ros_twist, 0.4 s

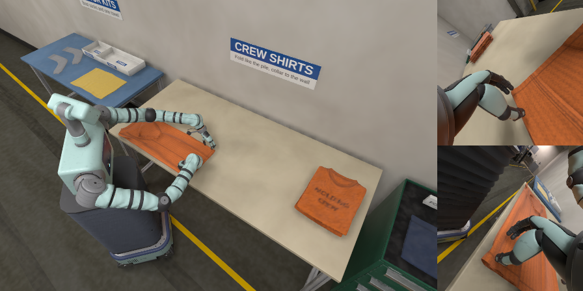R 440 18 45, 0 0 -100, -59 81 0, 44, tips 13 11 105, 18 68 105, 4 68 105. L 623 176 45, 0 0 -100, -66 76 0, 44, tips 13 -11 104, 18 -67 105, 3 -67 105. Base. Camera 487 -869 1317, 12 63 -77, 97 -23 -3

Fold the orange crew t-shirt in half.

right_twist: {linear: {x: -0.002, y: 0.003, z: -0.014}, angular: {x: 0.00, y: 0.00, z: 0.00}}
right_gripper: {position: 0.044}
right_thumb: {thumb_x: 0.000, thumb_y: 0.000, thumb_z: 0.000}
right_index: {index_x: 0.000, index_y: 0.000, index_z: 0.000}
right_middle: {middle_x: 0.000, middle_y: 0.000, middle_z: 0.000}
left_twist: {linear: {x: -0.001, y: -0.001, z: -0.016}, angular: {x: 0.00, y: 0.00, z: 0.00}}
left_gripper: {position: 0.044}
left_thumb: {thumb_x: 0.000, thumb_y: 0.000, thumb_z: 0.000}
left_index: {index_x: 0.000, index_y: 0.000, index_z: 0.000}
left_middle: {middle_x: 0.000, middle_y: 0.000, middle_z: 0.000}
cmd_vel: {linear: {x: 0.000, y: 0.000}, angular: {z: 0.000}}
